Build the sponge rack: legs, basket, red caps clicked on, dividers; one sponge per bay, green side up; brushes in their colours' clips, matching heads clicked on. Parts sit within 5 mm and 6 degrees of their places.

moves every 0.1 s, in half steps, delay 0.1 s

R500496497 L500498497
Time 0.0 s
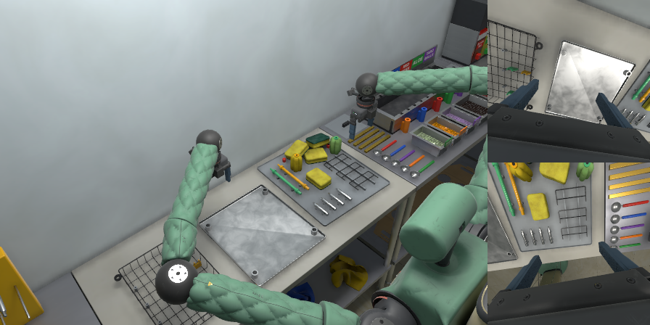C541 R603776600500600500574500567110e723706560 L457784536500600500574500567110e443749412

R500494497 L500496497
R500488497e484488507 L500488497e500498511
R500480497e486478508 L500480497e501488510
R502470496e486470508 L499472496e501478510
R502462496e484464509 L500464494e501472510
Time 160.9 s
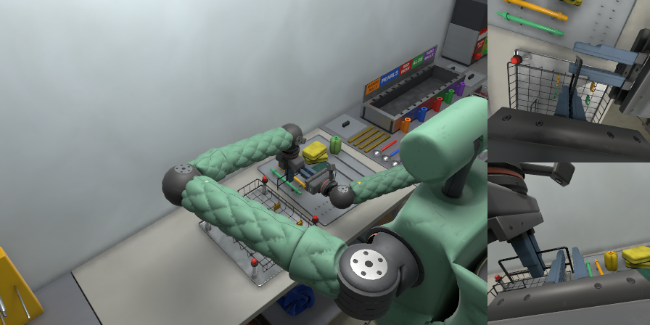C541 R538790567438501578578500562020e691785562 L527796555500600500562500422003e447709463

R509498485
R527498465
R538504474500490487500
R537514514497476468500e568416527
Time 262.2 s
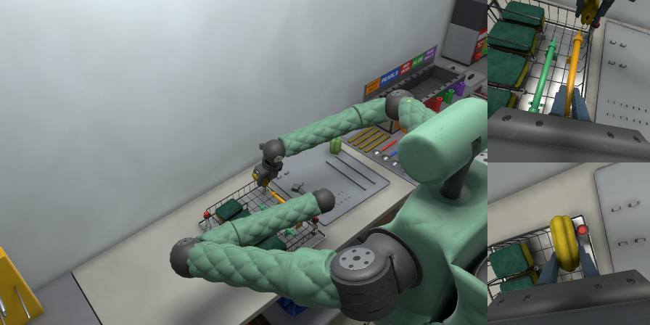C541 R501818574479595523581504559035e635737588 L530819536459576550578500562013e446763442

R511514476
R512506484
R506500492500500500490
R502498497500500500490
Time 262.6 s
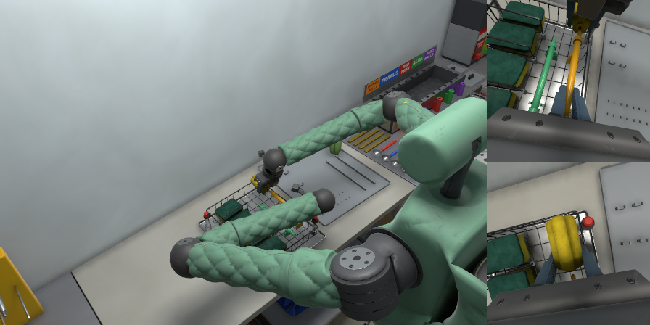C541 R502821570479594527579500562044e632738587 L530819535459576550578500562013e446763442

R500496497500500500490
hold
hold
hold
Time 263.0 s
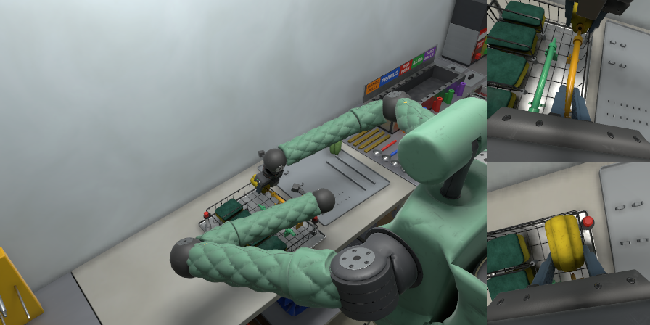C541 R502821570479594527579500562049e632738587 L529819535459576550578500562013e446763442

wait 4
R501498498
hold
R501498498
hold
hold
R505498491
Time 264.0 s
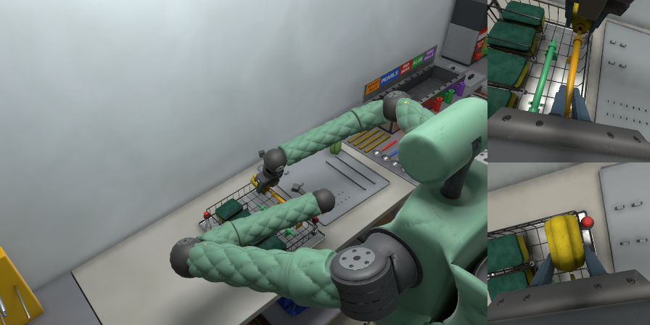C541 R502821570479594527579500562051e632738588 L530819535459576550578500562013e446763442

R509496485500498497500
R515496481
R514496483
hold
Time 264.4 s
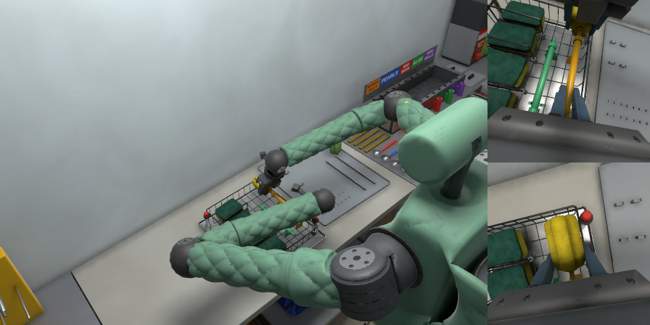C541 R504821567479594527578499563051e633738588 L530819535459576550578500562013e446763442

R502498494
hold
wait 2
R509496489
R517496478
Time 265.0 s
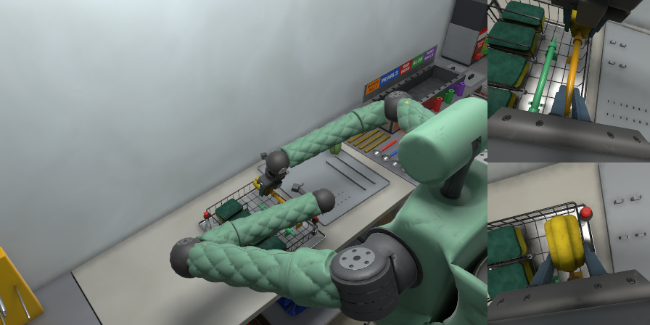C541 R505821567480594527578499563051e633739588 L530819535459576550578500562013e446763442

R521496473e503502500
R517496475
R510498480
hold
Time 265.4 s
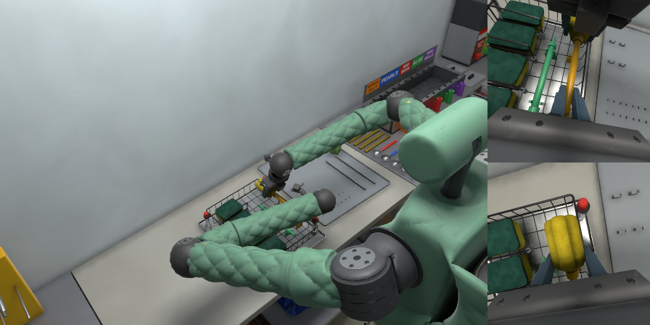C541 R508820563479594527578499562051e635738588 L530819535460576551578500562013e446763442

R503498490
hold
hold
R501496496
R496498502500500500513
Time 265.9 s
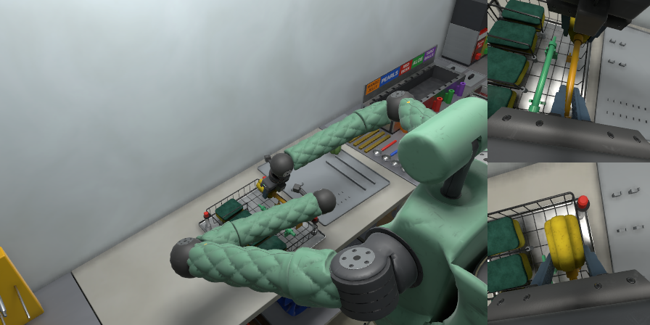C541 R508821563479594527578499562051e635739588 L530819535460576550578500562013e446764442

R494498501
hold
R500496497
R501492498 L501500496
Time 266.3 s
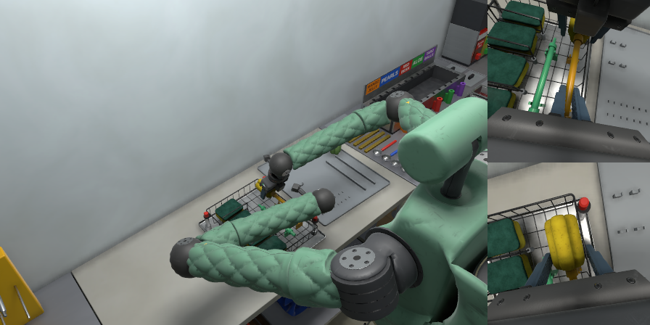C541 R507821563479594527578499562064e635739588 L529819536459576550578500562013e446763442

R501468498500498500500 L501514496
R506446502501496498500e496472505 L500530497
R524446518512482491500 L501534498
R546458541522464482510 L501530498
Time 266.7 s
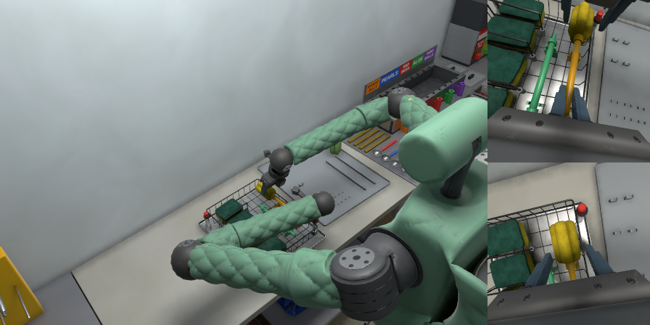C541 R508814564479594527576498565064e636735589 L529823535459576550578501562013e447765441

R567482557530450475500e535452510 L501524498e502508497
R575500566535444471500e539454508 L501518498501500498510
R580508573537440468500e548458507 L500510497
R578510569536440470500e546466503 L500502497500500500500
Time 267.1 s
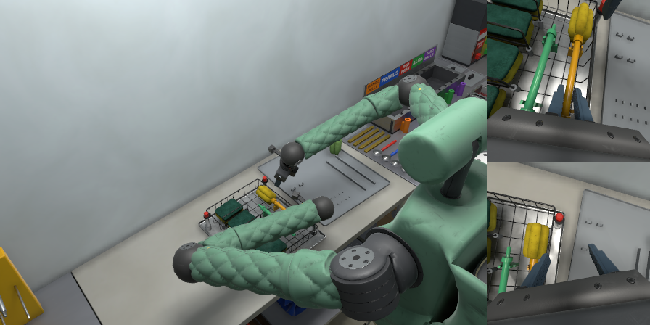C541 R523811577484589542545469584074e645724591 L530829536460576550578500562023e448768441

R577510570537440468500e553462503
R578510569537440468500e553464501
R576508569537440468500e552470498
R574506568537442465500e552472498
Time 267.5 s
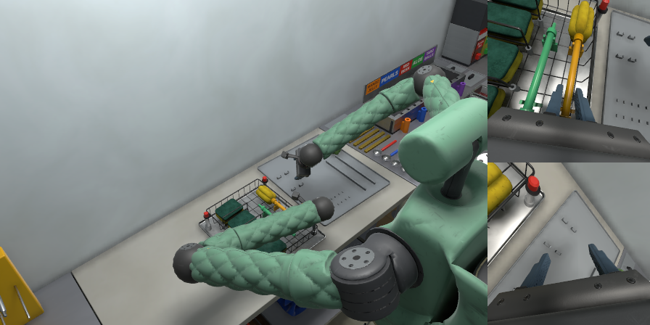C541 R539814593480580557496441581074e658715591 L530829536460576550578500562023e448768440

R577508567536446460500e561496494 Le502502501
R580510570537448456500e571524490 L500492497
R580510570540454452500e561526490 L500472497
R580508570539456450500e558530487 L498448496
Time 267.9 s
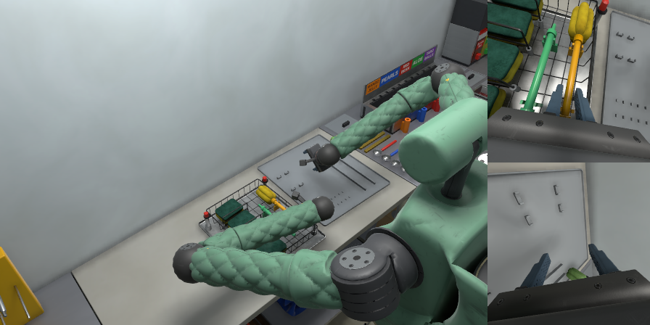C541 R556817608477569569448432552074e673713590 L530828535460576550578500562023e447768440

R577506567541460448500e562536485 L493432492
R580510567542462446500e565544482 L485432483
R578506566541462448500e558528481 L463448469
R576506565541462448500e556524480 L443476453
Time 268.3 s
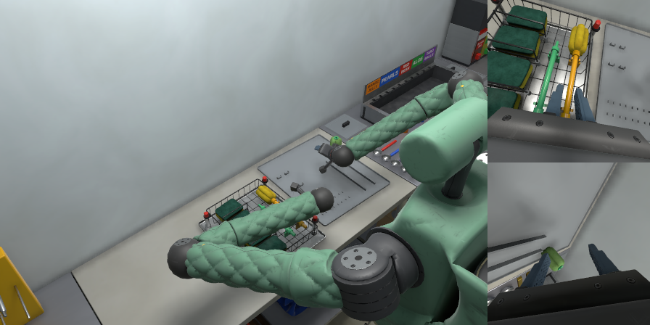C541 R573819624479555581415449512074e689720586 L527815534460576551578500562023e444762440

R575504566542462446500e557522479 L448506457
R572506561539462447500e554528476 L465528470
R561504552533468457500 L485522486
R548506540525476468500e524508488 L496508495
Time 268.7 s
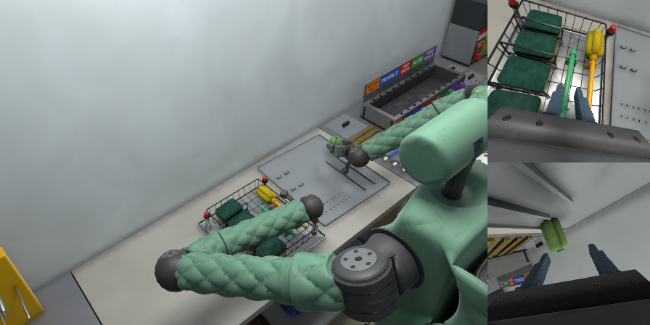C541 R589821638473539588404488477074e704724581 L518817526460576550578500562023e438759428

R524500521514488483500e509510495
Re497510500
R498494496501500498500
hold
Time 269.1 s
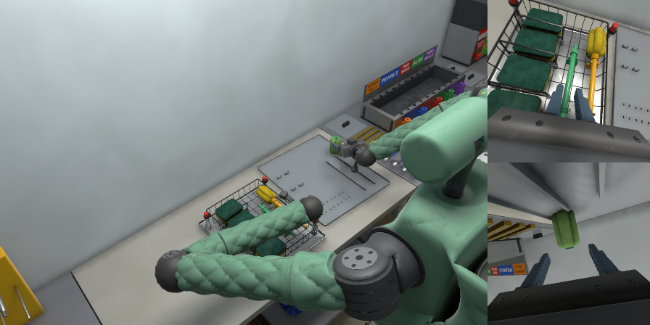C541 R593822642470535589405500468074e709725578 L518818526460576550578500562023e437759427

hold
hold
hold
hold
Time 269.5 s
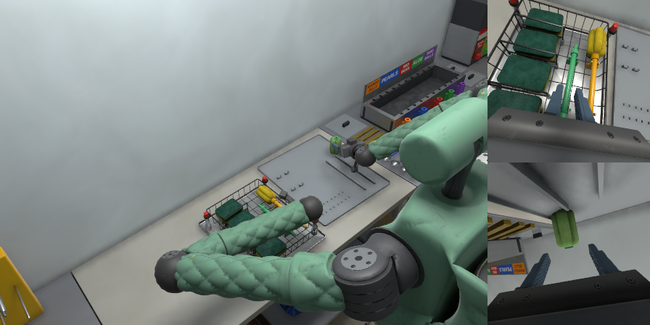C541 R593822642471535589405501468074e709725578 L518818526460576550578500562023e437759427

R495508516502500501500 L500516497
R490520535502500504500 L501534498
R487524543 L500540500
R485522542 L500532500e506512505
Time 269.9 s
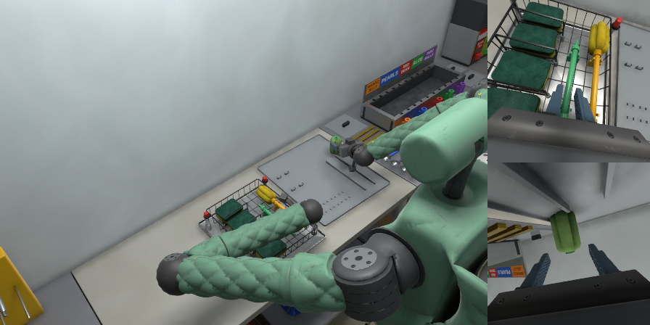C541 R592825647470534589405499468074e706726579 L518823526460576550578500562023e438762427

R485518539 L500528497
R487514533e458510515 L501524496
R491506518 L501514496
hold
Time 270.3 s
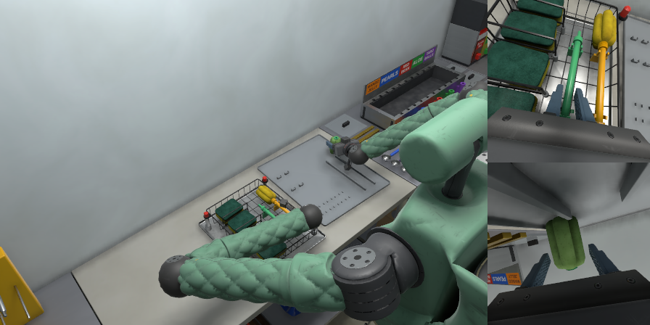C541 R589830656470534589405499468074e700729581 L518829526460576550578500562023e439765426

hold
R502494497500500500460 L500496497500500500477
R501496498
hold
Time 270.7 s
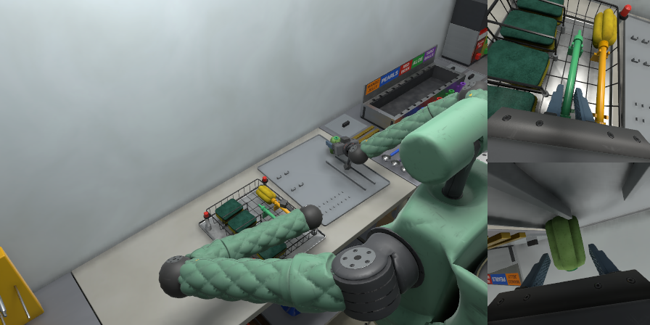C541 R589830656470534589405499468070e699729582 L518829526460577550578500562013e440765426

hold
hold
hold
R500496497
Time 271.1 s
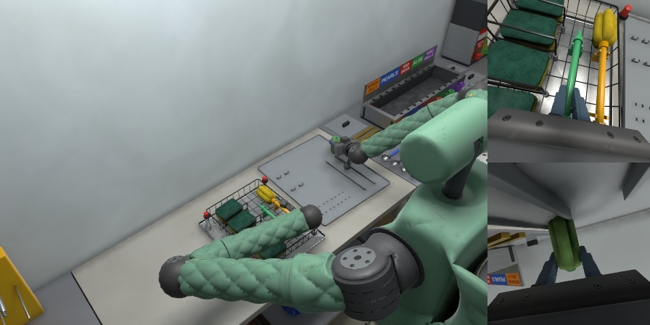C541 R589830656470534589405499468038e699729582 L518829526460576550578500562013e440765426

hold
hold
R498468496500500500497 L500484497
R493442489496504505500 L500470497
R472428471485514519500 L501464496
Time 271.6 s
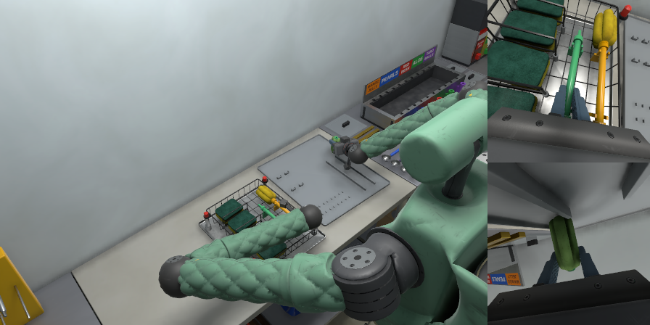C541 R589828656470534589405499468036e700728581 L518828526460577550578500562013e439765426

R449432448473524535500e480486510 L501466496e495482509
R428434433467532545500e462488516 L498468496
R418442426462536552500 L498470496
R416450422459536552500 L500482497
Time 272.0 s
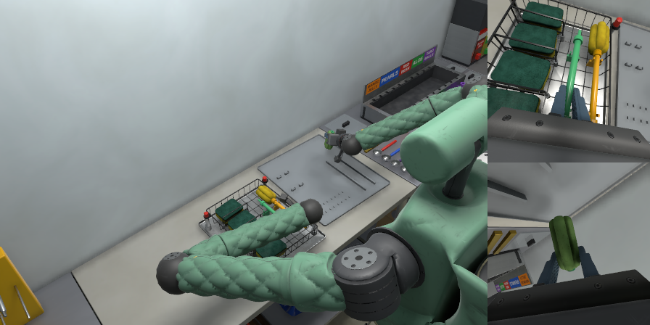C541 R579814647475543587405473486036e700724582 L518821526460576550578500562013e438761427

R416458419459538552500
R413470417459538552500e435520518
R410480414461538553500e431524517
R406490412462538552500e425534515
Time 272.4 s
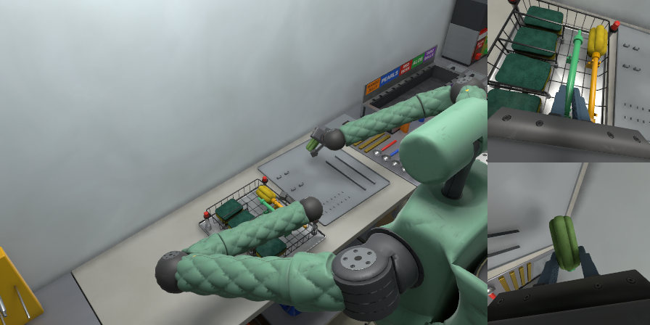C541 R561805630479559578424440525036e690726585 L518819526460577550578500562013e438760427

R403498409462540549500e421540514
R402500408462546546500e407548511
R403500409461550543500e401554507
R408502410463554537500e395558502
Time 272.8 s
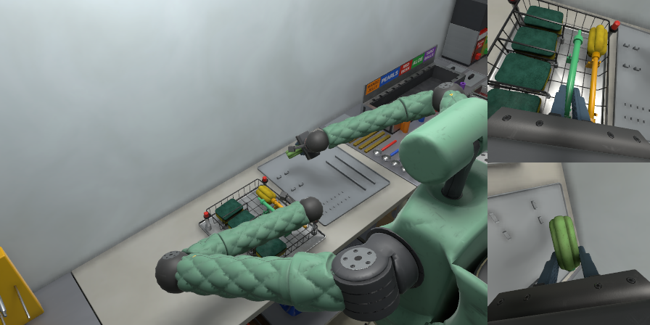C541 R540805611477572566463431562036e674734588 L518819526460577550578500562013e438760427

R409504411464556533500e388558497
R406508409464560530500e383564490
R409514411464560530500e390568482
R409522411464560530500e394576473
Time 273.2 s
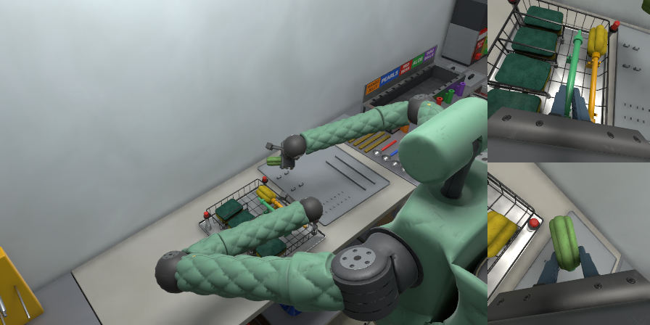C541 R520806592482583553511448585036e653745587 L518819526460577550578500562013e438760428

R411528413464558530500e403580465
R412536414464558530500e411584458
R414540418467558530500e417584453
R427534431472548523500e432570457
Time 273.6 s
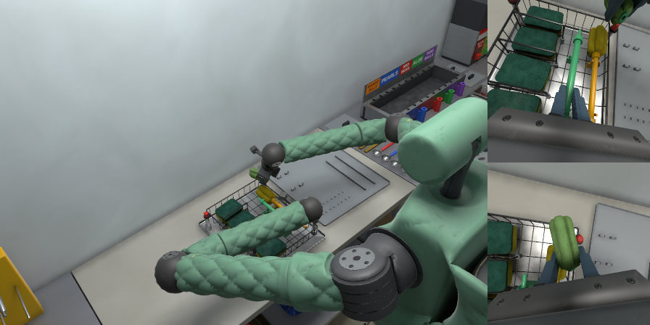C541 R501813574483592536557479580036e633761581 L518819526460577550578500562013e438760428

R451522449479534517500
R483516464489518511500
R508512473
R514504485
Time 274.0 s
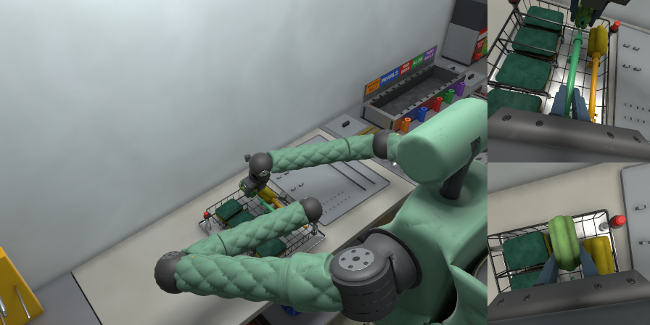C541 R489819562479594526578500563038e624773574 L518819526460577550578500562013e438760428

hold
R503498500
hold
hold
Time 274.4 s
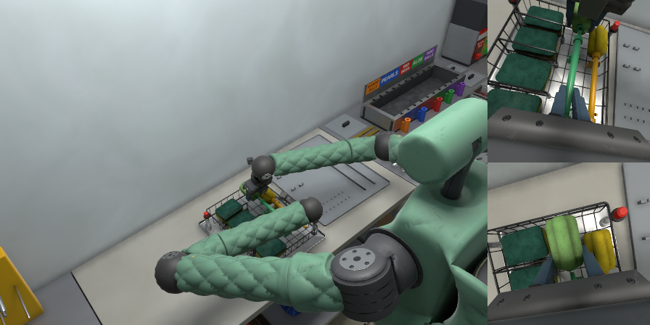C541 R491820560478594526578500563046e625774573 L518819526460577550578500562013e438760428

hold
hold
hold
hold
hold
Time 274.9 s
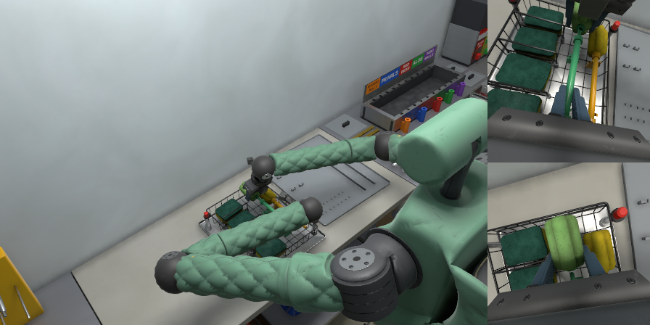C541 R491820560479594526578500563049e625774574 L518819526460577550578500562013e438760428

hold
L503498500
R503496500 L504498501
hold
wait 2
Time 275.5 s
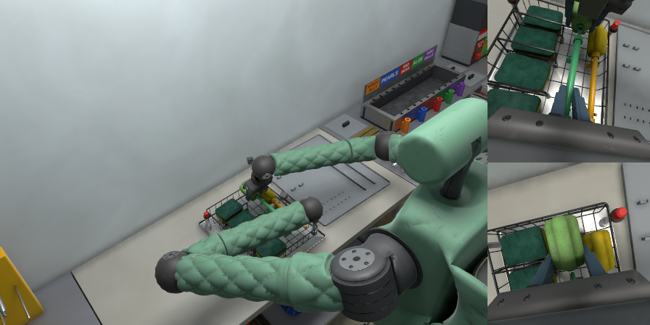C541 R491820560479594526578500563050e626774574 L518819526460577550578500562013e438760428

R506496492500502500500
R511496486
R512496484 L501496498
R511498486
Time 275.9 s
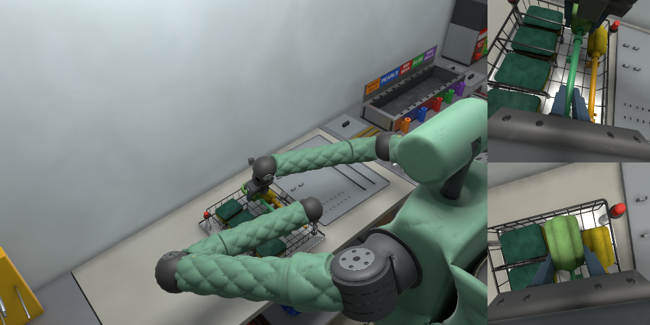C541 R492820559479594527578500562050e626774573 L518819526460577550578500562013e438760428

R507498491
hold
hold
R510496487
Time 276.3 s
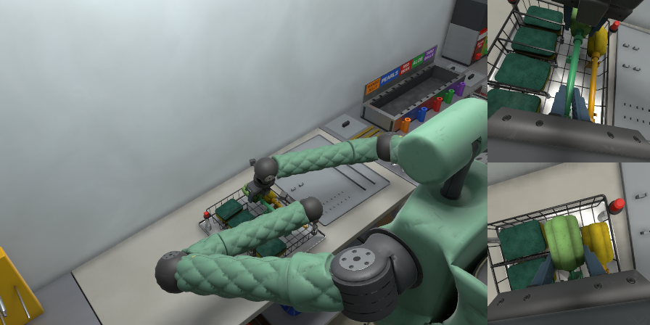C541 R493820557479594527578500562050e627775573 L518819526460577550578500562013e438760428

R517496478
R521498473
R520498475
R516498479498500499500e500500500
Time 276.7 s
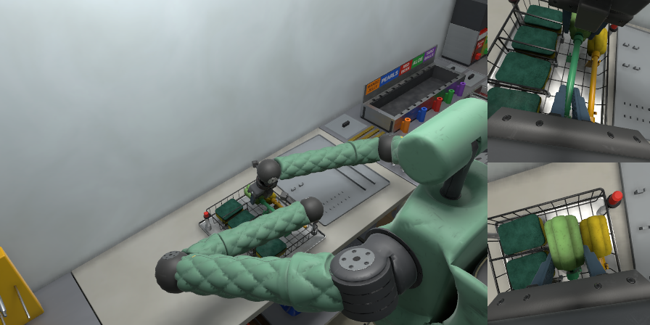C541 R496820554478594527578500562050e629776573 L519819525460577550578500562013e438760428

hold
hold
hold
hold
R501498496
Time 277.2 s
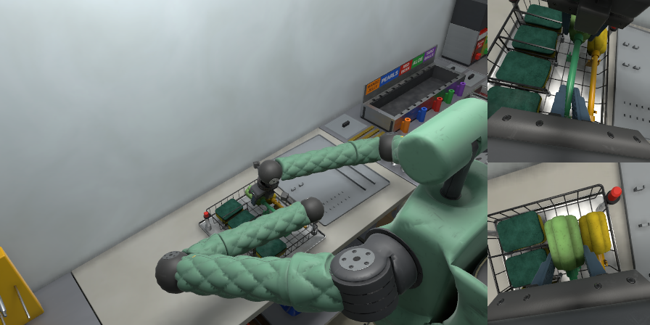C541 R496820553479594527578500562050e629775574 L519819525460577550578500562013e438761428

R496498502500500500514
hold
hold
hold
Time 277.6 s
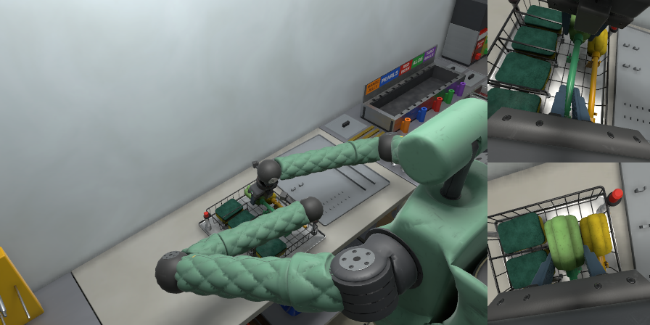C541 R496820554479594527578500562054e629775573 L518819526460577550578500563013e438760428

R503492500 L501500498
R502470501 L501514498
R506446502498500499500 L501530498
R523438513 L504534498e506514499
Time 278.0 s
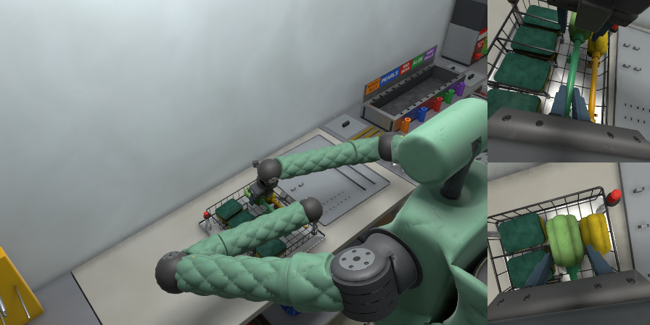C541 R496818554479594527578500562064e628775574 L518820526460577550578500562013e438761428

R546440526497500498540 L504530498
R572454538495500496540e561472522 L503524500
R587470548495500496540e580474521 L501520498500500500510
R597478555495500496527e590476517 L501510498
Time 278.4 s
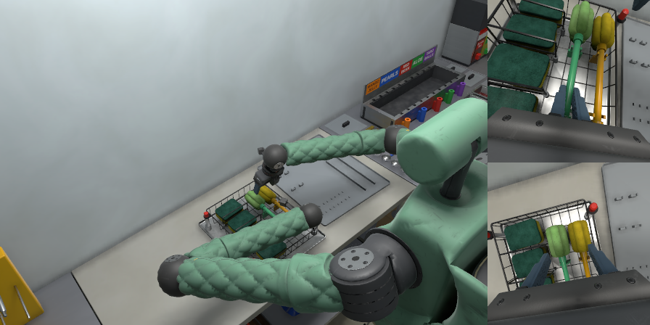C541 R504806559480595525578500562083e636769578 L518827526460577550578500562013e440764427

R595480554494500495500e589478513
R595478554494500495500e588474510 L501496498
R592480551494500495500
R595478551494500495500
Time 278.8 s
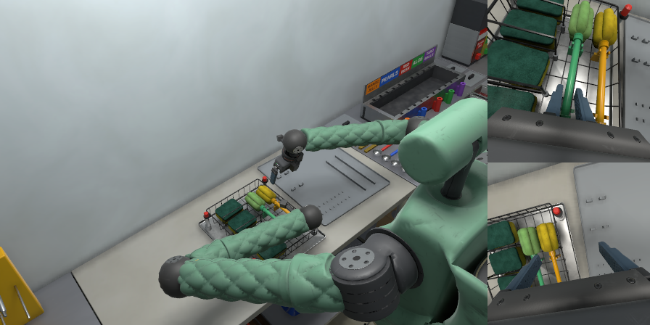C541 R525802571483596521578500562110e657763581 L518829526460577550578500562023e440765427

R593480550495500494500
R595478554495502494500 L500498497
R590478550494500495500e578468495 L500494497
R573480539495500496500e559470496 L500470497
